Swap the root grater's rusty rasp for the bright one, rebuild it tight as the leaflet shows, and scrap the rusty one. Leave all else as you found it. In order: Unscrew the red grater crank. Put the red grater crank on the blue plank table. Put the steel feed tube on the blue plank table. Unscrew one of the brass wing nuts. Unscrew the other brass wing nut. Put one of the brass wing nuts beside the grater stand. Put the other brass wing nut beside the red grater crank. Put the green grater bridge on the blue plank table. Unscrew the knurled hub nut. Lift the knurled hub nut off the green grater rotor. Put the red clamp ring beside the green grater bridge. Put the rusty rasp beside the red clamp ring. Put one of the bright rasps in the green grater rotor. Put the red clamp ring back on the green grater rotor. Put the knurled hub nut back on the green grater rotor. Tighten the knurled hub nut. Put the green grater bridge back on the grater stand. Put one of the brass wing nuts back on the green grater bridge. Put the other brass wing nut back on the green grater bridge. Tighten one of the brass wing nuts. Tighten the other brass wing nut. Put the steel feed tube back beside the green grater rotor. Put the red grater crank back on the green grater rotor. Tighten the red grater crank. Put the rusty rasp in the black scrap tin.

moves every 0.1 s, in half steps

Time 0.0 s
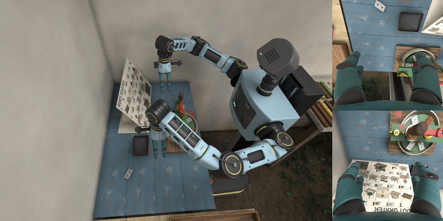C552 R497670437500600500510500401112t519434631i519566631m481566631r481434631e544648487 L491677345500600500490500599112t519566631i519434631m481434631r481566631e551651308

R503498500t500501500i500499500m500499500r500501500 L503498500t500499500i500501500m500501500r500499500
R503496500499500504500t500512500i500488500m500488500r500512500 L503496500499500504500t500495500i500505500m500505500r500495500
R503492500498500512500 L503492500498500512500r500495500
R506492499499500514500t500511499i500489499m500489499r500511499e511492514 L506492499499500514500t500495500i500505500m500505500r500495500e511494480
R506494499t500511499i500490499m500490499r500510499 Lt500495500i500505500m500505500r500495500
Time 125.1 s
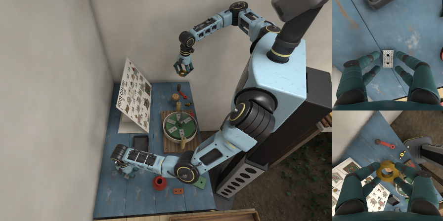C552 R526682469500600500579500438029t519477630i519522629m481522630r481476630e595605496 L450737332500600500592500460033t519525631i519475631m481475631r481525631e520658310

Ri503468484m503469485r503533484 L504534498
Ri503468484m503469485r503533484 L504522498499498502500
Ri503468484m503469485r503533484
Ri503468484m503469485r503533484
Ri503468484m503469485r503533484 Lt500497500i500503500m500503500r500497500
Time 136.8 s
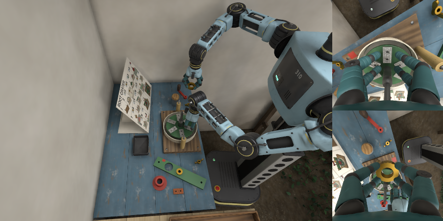C552 R537682441500600500596500473029t519477630i519522629m481522630r481477630e591605492 L536712393499600501458500409030t519523631i519478630m481477631r481523631e580655329

Ri503468484m503469485r503533484 L487398469500498503500t500508500i500491500m500492500r500508500
Ri503468484m503469485r503533484 L476404447501498506500t500512500i500487500m500487500r500512500
Ri503468484m503469485r503533484 L465416425502498507500m500489500
Ri503468484m503469485r503533484 L453440400504498511500
Ri503468484m503469485r503533484 L445466380506498512500
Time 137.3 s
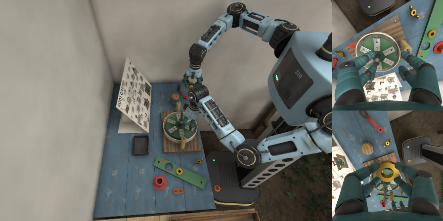C552 R537682441500600500596500473029t519477630i519522629m481522630r481477630e591605492 L529693381494600503459500409054t519535631i519465631m481465631r481534631e577654319

Ri503468484m503469485r503533484 L438486367504498514500e509500410
Ri503468484m503469485r503533484 L436494363504498514500
Ri503468484m503469485r503533484 L434498363506496515500
Ri503468484m503469485r503533484 L435498364506496515500
Ri503468484m503469485r503533484 L435498364506496515500
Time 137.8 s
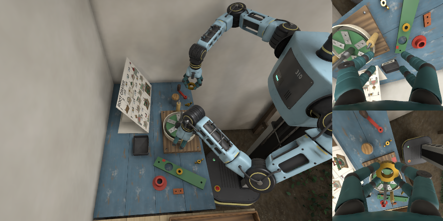C552 R537682441500600500596500473029t519477630i519522629m481522630r481477630e591605492 L515691353484598507461501408055t519536631i519464631m481464631r481535631e580653299

Ri503468484m503469485r503533484 L436500363505496517500
Ri503468484m503469485r503533484 L440512368506496515500
Ri503468484m503469485r503533484 L444528379506498515500
Ri503468484m503469485r503533484 L453556400503498513500
Ri503468484m503469485r503533484 L464580421502498510500
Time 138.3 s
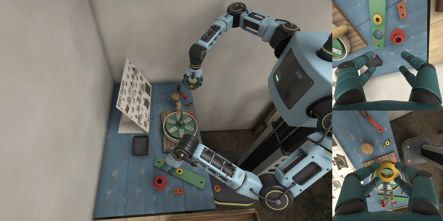C552 R537682441500600500596500473029t519477630i519522629m481522630r481477630e591605492 L501696326474596511463501407055t519536631i519464631m481464631r481535631e584650286

Ri503468484m503469485r503533484 L476596444501498508500
Ri503468484m503469485r503533484 L485602462
Ri503468484m503469485r503533484 L494606479
Ri503468484m503469485r503533484 L499604489500500503500
Ri503468484m503469485r503533484 L501596496
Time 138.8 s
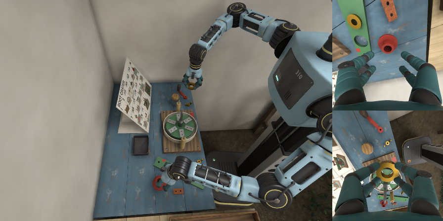C552 R537682441500600500596500473029t519477630i519522629m481522630r481477630e591605492 L497717317471595512463500407055t519536631i519464631m481464631r481535631e585653288

Ri503468484m503469485r503533484 L503584500
Ri502468484m503469485r503533484 L504554501
Ri502468484m503469485r503533484
Ri502468484m503469485r503533484
Ri502468484m503469485r503533484 L503500503
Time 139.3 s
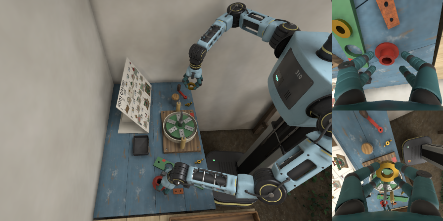C552 R537682441500600500596500473029t519477630i519522629m481522630r481477630e591605492 L497729317470595512463500407055t519536631i519464631m481464631r481535631e585654292

Ri502468484m503469485r503533484
Ri502468484m503469485r502533484
Ri502468484m503469485r502533484
Ri502468484m503469485r502533484
Ri502468484m502469485r502533484
Ri502468484m502469485r502533484 L504498501
Ri502468484m502469485r502533484
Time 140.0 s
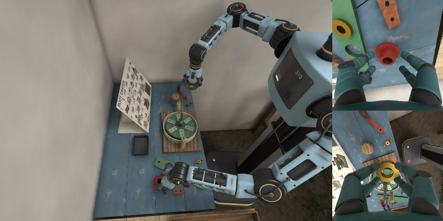C552 R537682441500600500596500473029t519477630i519522629m481522630r481477630e591605492 L497729317470595512463500407055t519536631i519464631m481464631r481535631e585654293

Ri502468484m502469485r502533484
Ri502468484m502469485r502533484
Ri502468484m502469485r502533484
Ri502468484m502469485r502533484
Ri502468484m502469485r502533484 L500512500
Ri502468484m502469485r502533484 L499532502
Ri502468484m502469485r502533484 L499544502
Ri502468484m502469485r502533484 L499544502
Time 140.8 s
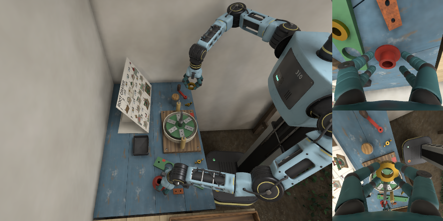C552 R537682441500600500596500473029t519477630i519522629m481522630r481477630e591605492 L496733318470595512463500407055t519536631i519464631m481464631r481535631e583655295

Ri502468484m502469485r502533484 L500532500
Ri502468484m502469485r502533484
Ri502468484m502469485r502533484 L503504500
Ri502468484m502469485r502533484 Lt500499500i500501500m500501500r500499500
Ri502468484m502469485r502533484 Lt500488500i500512500m500512500r500489500
